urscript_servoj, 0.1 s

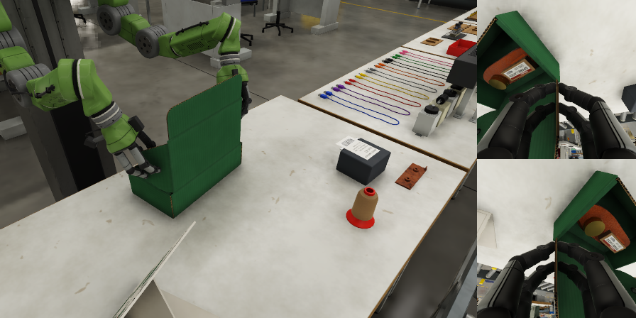R joints 5 1 55 61 158 117 14, 622 -173 163, 36 26 -89, -59 81 0, 0, tips 18 -6 146, 18 7 146, -18 7 146, -18 -6 146. L joints 5 -2 62 53 55 -113 -91, 626 170 162, 36 -27 -89, 60 80 0, 0, tips 18 7 146, 18 -6 146, -18 -7 146, -18 6 146. Torso joints 783. Base. Camera 1147 -562 663, -46 66 -60, 81 59 3
servoj([0.0918, 0.0095, 0.9562, 1.0680, 2.7550, 2.0483, 0.2419]) # right
rq_move(255) # right
set_thumb([0.018, -0.006, 0.146]) # right
set_index([0.018, 0.007, 0.146]) # right
set_middle([-0.018, 0.007, 0.146]) # right
set_ring([-0.018, -0.006, 0.146]) # right
servoj([0.0885, -0.0308, 1.0858, 0.9238, 0.9526, -1.9714, -1.5872]) # left
rq_move(255) # left
set_thumb([0.018, 0.007, 0.146]) # left
set_index([0.018, -0.006, 0.146]) # left
set_middle([-0.018, -0.007, 0.146]) # left
set_ring([-0.018, 0.006, 0.146]) # left
set_torso([0.783])
set_base([0.000, 0.000, 0.0000])

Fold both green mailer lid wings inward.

servoj([0.0452, -0.0460, 0.9590, 1.1477, 2.6992, 2.0093, 0.4596]) # right
set_thumb([0.018, 0.015, 0.134]) # right
set_index([0.018, -0.023, 0.127]) # right
set_middle([-0.018, -0.023, 0.127]) # right
set_ring([-0.018, 0.022, 0.127]) # right
servoj([0.0385, -0.1007, 1.1209, 0.9762, 0.8449, -1.9220, -1.4172]) # left
rq_move(254) # left
set_thumb([0.018, -0.014, 0.134]) # left
set_index([0.018, 0.023, 0.127]) # left
set_middle([-0.018, 0.023, 0.127]) # left
set_ring([-0.018, -0.022, 0.127]) # left
set_base([0.000, 0.000, 0.0002])
